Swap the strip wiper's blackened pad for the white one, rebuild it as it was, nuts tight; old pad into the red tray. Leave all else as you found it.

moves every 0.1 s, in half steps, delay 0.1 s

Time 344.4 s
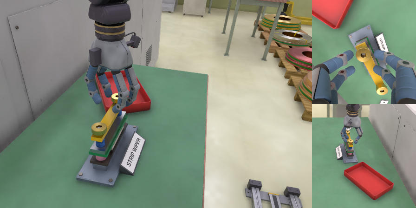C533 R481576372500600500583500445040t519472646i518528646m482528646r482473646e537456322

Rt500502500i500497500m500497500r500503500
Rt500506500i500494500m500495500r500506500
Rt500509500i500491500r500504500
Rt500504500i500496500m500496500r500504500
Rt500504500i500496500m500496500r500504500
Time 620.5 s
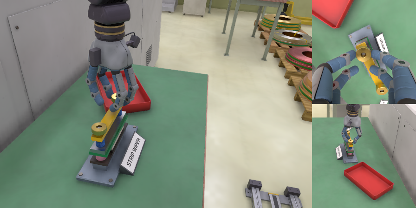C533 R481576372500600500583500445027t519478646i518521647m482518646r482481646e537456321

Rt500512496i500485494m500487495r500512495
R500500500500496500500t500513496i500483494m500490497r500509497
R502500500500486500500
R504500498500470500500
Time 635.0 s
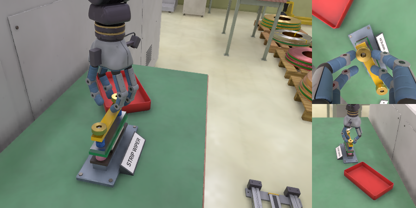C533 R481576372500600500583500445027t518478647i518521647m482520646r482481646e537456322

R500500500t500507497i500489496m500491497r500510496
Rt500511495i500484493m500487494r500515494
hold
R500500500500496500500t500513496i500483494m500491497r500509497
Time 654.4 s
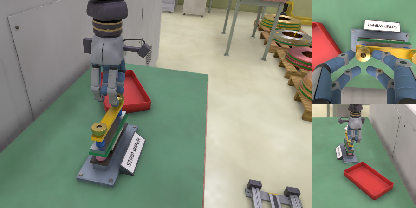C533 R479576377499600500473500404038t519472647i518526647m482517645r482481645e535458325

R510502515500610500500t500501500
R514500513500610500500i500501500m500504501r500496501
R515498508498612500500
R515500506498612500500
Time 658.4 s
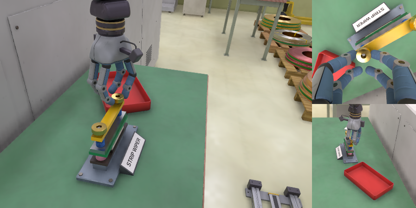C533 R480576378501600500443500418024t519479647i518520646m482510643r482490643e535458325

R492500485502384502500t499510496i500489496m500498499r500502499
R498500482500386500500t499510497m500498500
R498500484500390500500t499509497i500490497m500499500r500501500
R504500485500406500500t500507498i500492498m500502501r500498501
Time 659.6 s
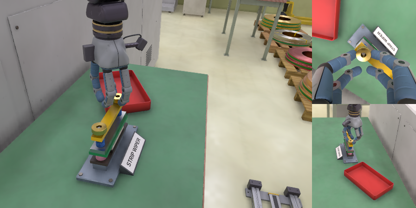C533 R479576373500600500555500416026t519479647i518520646m482512644r482487644e536457322

R497500506500546500500i500501500m500501500
R497500510500574500500t500499500i500501500m500502500r500498500
R498500514500600500500t500499500i500501500r500498500
R500500516498612500500t500495500i500505500m500506501r500494501
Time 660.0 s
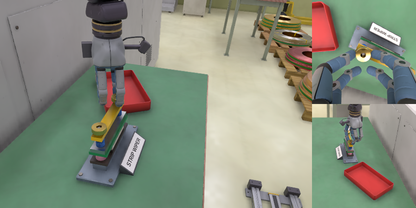C533 R479576375500600500509500400029t519477647i518522647m482513644r482486644e535458323

R502500518498616500500t500494500i500506500m500512502r500489502
R506500517498616500500m500512502r500489502
R510500515500616500500t499499500m500510502r500491502
R514500513500616500500
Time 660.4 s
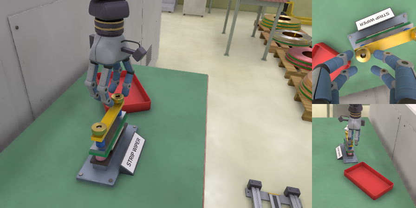C533 R480576379500600500434500425040t519471647i518527647m482525646r482475646e536458325

R515500510498616500500r500497501
R515502506498616500500r500498500
R517500504498616498500m500501500
R518500500500616498500
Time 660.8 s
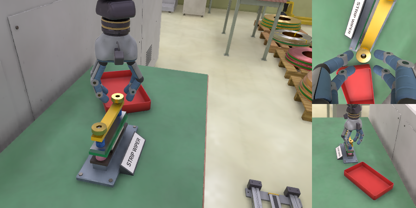C533 R483576380500600500400500496040t518472647i518528647m482527647r482472647e537458326

R518500498500616500500
R515500492500616500500
R513500490498616500500
R511500487498616500500
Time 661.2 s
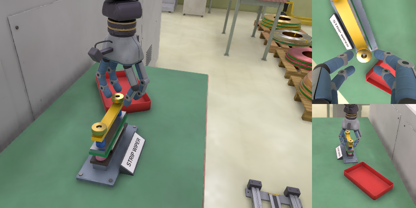C533 R486576379500600500422500562040t518472647i518528647m482528647r482472646e539457325

R508500485498616500500
R506500483500616500500
R502500484500616500500
R500500482498616500500
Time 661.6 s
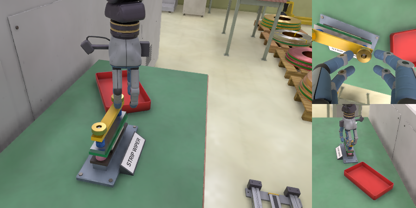C533 R488576376500600500491499600040t518472647i518528647m482528647r482472646e540455323

R496502482498616500500
R492500485498616498500
R488500487498616498500
R487500489500616500500
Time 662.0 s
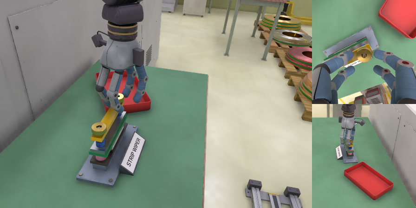C533 R487576373500600500566500575040t518472647i518528647m482528647r482472646e540455321

R485500490500616500500
R483500494500616500500
R482500498498616500500
R482500502498616500500
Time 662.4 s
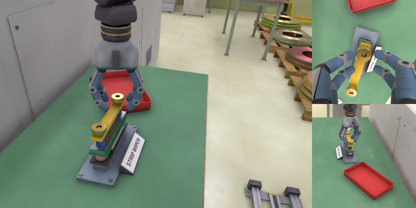C533 R483576371500600500600500503040t518472647i518528647m482528647r482472646e539455321

R484500504498608500500
R490502503500570500500
R496500502500528500500
hold
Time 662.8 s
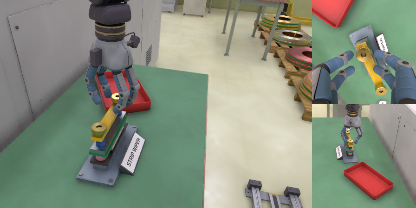C533 R481576372500600500583500445040t518472647i518528647m482528647r482472646e537456321

hold
R500502500500500500500t500503500i500498500m500498500r500502500
Rt500506500i500495500m500495500r500505500
R500500500r500508500
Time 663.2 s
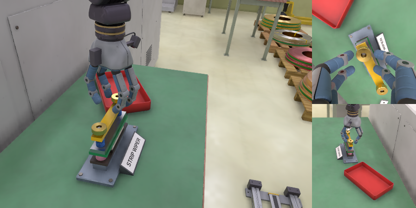C533 R481576372500600500583500445038t518473647i518527647m482527647r482473646e537456322

Rt500506500i500495500m500495500r500505500
Rt500505500i500495500m500495500r500505500
Ri500495500m500495500r500504500
Rt500504499i500495499m500496499r500505499
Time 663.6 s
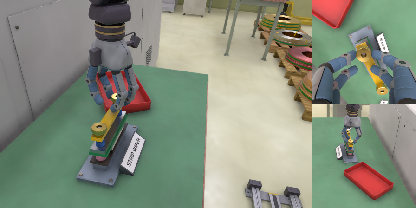C533 R481576372500600500583500445027t518479647i518522647m482520647r482480646e537456322

Rt500508496i500489496m500491496r500510496
Rt500512495i500484494m500487495r500514495
R502500498500490500500r500511496
R504500498500478500500t500513496i500483494m500491497r500508497
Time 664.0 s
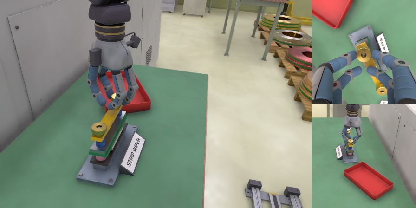C533 R481576372500600500585500447024t518480646i518520646m482509642r482492642e537456322

R506500497500458500500m500496499
R510500497500440500500t500512496i500485495r500502500
R514498496502414500500t500511496i500486495m500500501r500500501
R516498498502394500500t500509497i500488496m500502501r500498501
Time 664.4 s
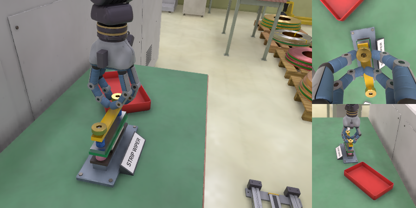C533 R483576371500600500599500484024t519480647i518521646m482507642r482493642e538455321

R518500502502384500500t499508497i500490497m500504501r500497501
R517500506500382500500t499507498i500491497m500505501r500496501
R515500510500380500500t499506498i500493498m500505501r500495501
R514500513502380500500t499508498i501490498m500501501r500498501
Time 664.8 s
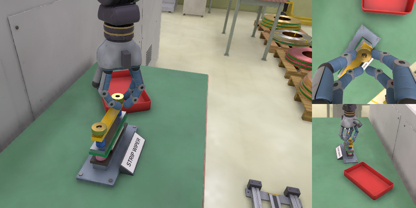C533 R486576372500600500585500553025t519480647i518521646m482511643r482490643e539455321

R510500515502382502500t500509497i501488496m500498499r500502499
R508500515500382500500t500511496i501485495m500494498r500506498
R504500518500382500500i501486495m500496498r500504498
R500500518502380500500t499509497i501487496m500499500r500501500
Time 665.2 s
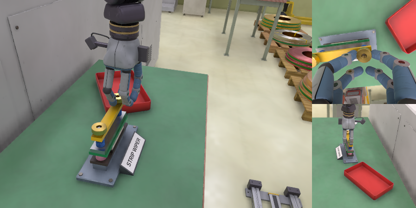C533 R487576376500600500509500600024t520481647i518520646m482508642r482493642e540455323

R500500516502380500500t499508498i501489497m500502501r500498501
R498498516502380500500t498507498i501491497m500504502r500496502
R492500515500382500500t499506498i501491497
R489500513500382500500t499505498i501493498m500504501r500495501
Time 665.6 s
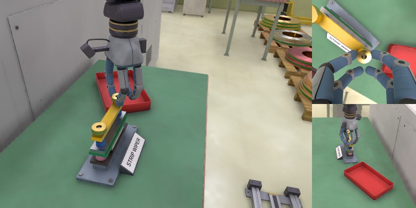C533 R487576378500600500440500580024t519480647i518521647m482511644r482490644e539456324

R485500510500380500500t499504498i502495498m500505501r500495501
R483498508502380500500i502495498
R482500502502382500500t500507498i502491497m500499500r500501500
R482500498502382502500t500510497i502486496m500494498r500507498
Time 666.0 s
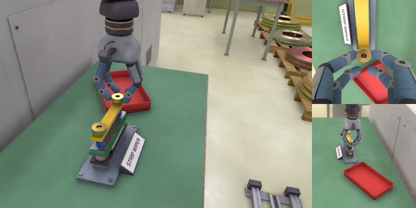C533 R483576380500600500400500500025t518480647i518521646m482515645r482486645e537458326

R481500496500382502500t500512496i502485495m500491497r500509497
R483500492500382500500t499513496i502484495m500491497r500509497
R483500490502380500500t499512496i502485495m500495498r500505498
R485498490502380502500t498511496i502488496m500499500r500501500
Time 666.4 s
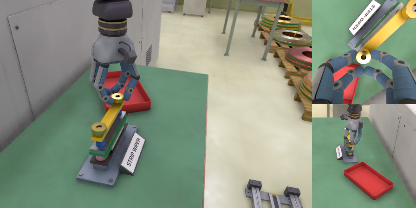C533 R480576379500600500432500426024t519480647i518520646m482507642r482494642e536458325

R490500485502382502500t499509497i502490497m500503501r500497501
R492498485500382502500t499508498i502493498m500505502r500495502
R498500480500380500500t499506498i502494498m500506502r500494502
R500500482500384500500i502494498r500495502
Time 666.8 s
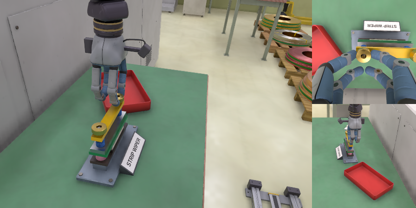C533 R479576376500600500508500400025t519480647i518520646m482511644r482490644e535458324

R502500484502404500500i503494498m500503501
R505500489500430500500t500508498i503492498m500499500r500500499
R503500494500460500500t500511496i503488496m500496498r500504498
R502500498i503487496m500494498r500506498
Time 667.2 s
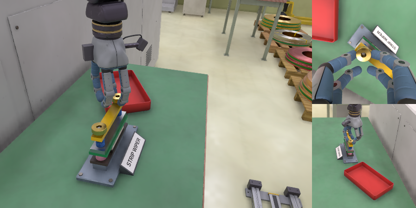C533 R480576373500600500557500418024t519480647i518520646m482512644r482488644e536457322

Ri503488496
Ri503488496m500498499r500502499
Rt500507498i502491498
R500500500500506500500t500503499i501497499m500501500r500499500
R500500500500514500500t500499500i500501500
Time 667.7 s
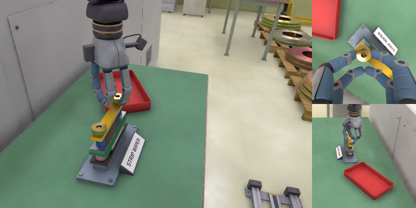C533 R480576373500600500558500418024t519480647i518520646m482508642r482492642e536457322

R498500502500528500500m500502501r500498501
R497500506500544500500i500501500m500502501r500498501
R497500510500574500500t500500499i500501500m500503501r500497501
R498500514498598500500t500498500i500503500m500504500r500496500
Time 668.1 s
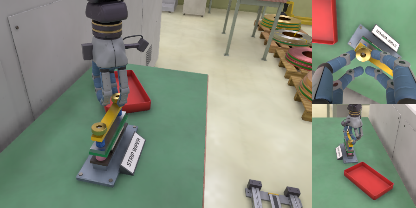C533 R479576374500600500542500409028t519478647i518521646m482510643r482491643e536457323

R500500518498612500500t500494499i500507500m500511501r500489501
R502500518498614500500t500492499i500507500m500514502r500485502
R506500515500616500500t500495500i500505500m500513503r500486503
R510502515500616500500t500499500i500501500m500509502
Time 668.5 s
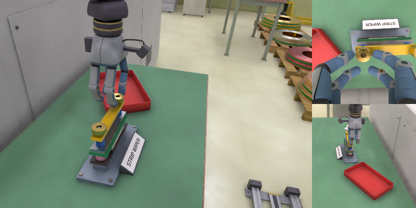C533 R479576377500600500470500405038t519472646i518527646m482519644r482482644e535458325

R512500513500616500500t500502500r500495501
R515500510498614500500
R517500506498614500500
R517500504498614498500
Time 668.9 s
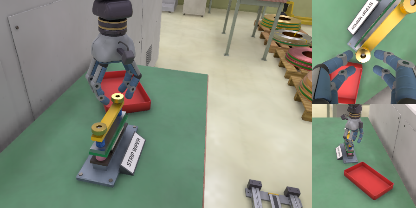C533 R482576380499600500406500465040t519472646i518528646m482527646r482473646e537458326

R516500500498616498500
R518500498500616500500
R517500494500616500500
R515500490500614500500
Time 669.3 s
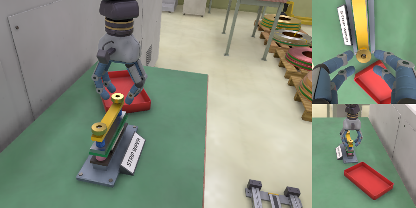C533 R485576380500600500410500543040t519472646i518528646m482527646r482472646e539457325

R511500489498614500500
R508500485498614500500
R506502483498616500500
R502500484500608498500
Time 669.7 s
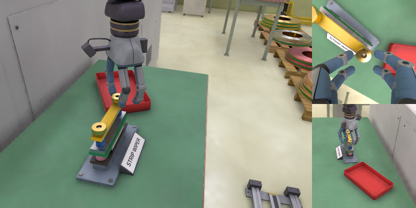C533 R487576378500600500459500591040t519472646i518528646m482527646r482472646e540456324

R501500490500570498500
R500500496500528500500
hold
hold
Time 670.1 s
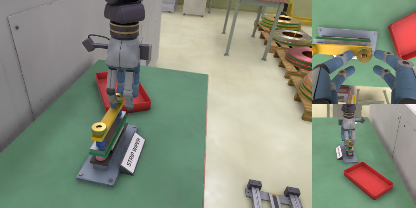C533 R488576375500600500510500600040t519472646i518528646m482527646r482472646e540455322

R500500500500500500500t500501500i500499500m500499500r500501500
Rt500504500i500495500m500496500r500504500
Rt500508500i500492500m500492500r500508500
Rt500504500i500495500m500496500r500504500
Rt500504500i500495500m500496500r500504500
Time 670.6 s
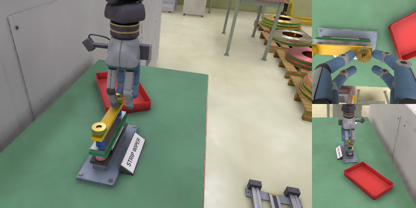C533 R488576375500600500510500600030t519477646i518523647m482523646r482477646e540455322

Rt500504500i500501500m500496500r500504500
Rt500504499i500494498m500495499r500505499
Rt500507498i500488496m500491497r500509497
R500500500500498500500t500505498i500489497m500494498r500506498
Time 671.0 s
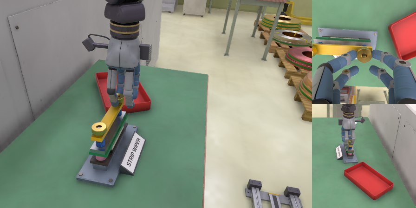C533 R488576375500600500510500600027t519480646i518522646m482518646r482482646e540455322

R500500502500490500500t500506498i500488497m500494498r500506498
R500500504500478500500t500507498
R501500506500460500500
R499500508500440500500m500498500r500502500
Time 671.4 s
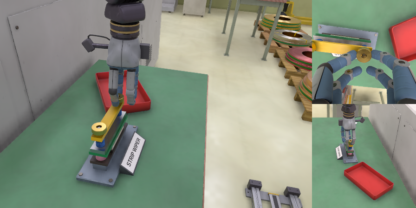C533 R488576376500600500495500600025t519480646i518521646m482511643r482488643e540455323

R497500512500414500500t499508498i500488497m500498500r500502500
R494498515502394500500t499509497i500486495m500497499r500504499
R489500513502382500500i500484494m500495498r500505498
R487500514502380500500t500511496i500483494m500495498r500505498
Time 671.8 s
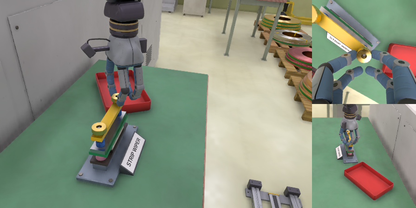C533 R487576379500600500433500574024t519480646i518520646m482508643r482492643e539456324

R485500510500380500500i500484495m500497499r500502499
R485498508500382500500t499509497i500486495m500499500
R482500504500382500500i500487496m500501500r500499500
R482500500502380502500t499508497
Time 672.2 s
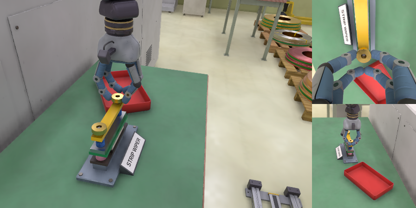C533 R483576380500600500400500501023t519480646i518520646m482507642r482493642e537458326

R482500500502380502500i500489496m500502500r500498500
R483498496502380502500
R485500490502380500500t499510497i501487496m500499500r500501500
R486500487502380500500t499512496i501485495m500497499r500503499
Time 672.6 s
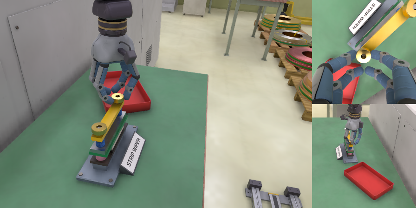C533 R480576379500600500432500427024t519480646i518520646m482509642r482491642e536458325

R490500483500382500500t499511496i501485495
R492498483500382502500t499512496i501484495m500497499r500503499
R498500482500380500500i501485495
R500500482502384500500t499511496i501486495m500499500r500501500
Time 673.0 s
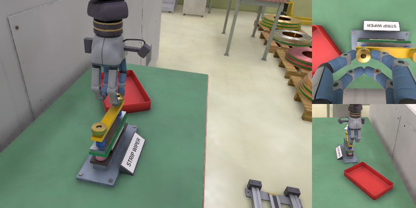C533 R479576376500600500508500400024t520480646i518519646m482507642r482493642e535458324

R500500486502404500500i501486495
R505500489500428502500t499510496i501487495m500501500r500499500
R501500494500460502500i501488496
R502500498500484500500i501487496
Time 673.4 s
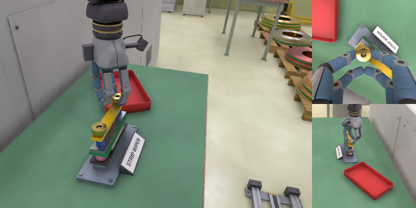C533 R480576373500600500557500418024t519479646i518519646m482508642r482492642e536457322

Rt499512496i501486495m500498499r500502499
Ri501485495m500497499r500503499
Rt499509497i501488496m500498499r500502499
R500500500500506500500t500503499i500496499m500499500r500501500
R498500502500514500500t500499500i500501500m500501500r500499500
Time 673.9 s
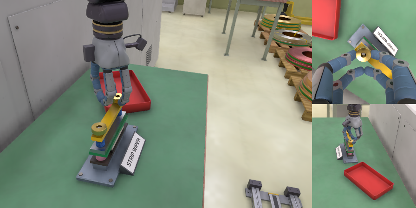C533 R480576373500600500558500418024t519479646i518519646m482507642r482493642e536457322

R498500504500528500500m500502500r500498500
R497500506500544500500t500499500i500501500m500502500r500498500
R497500510498574500500i500501500m500502501r500498501
R498500514498598500500t500497500i500503500m500504501r500496501
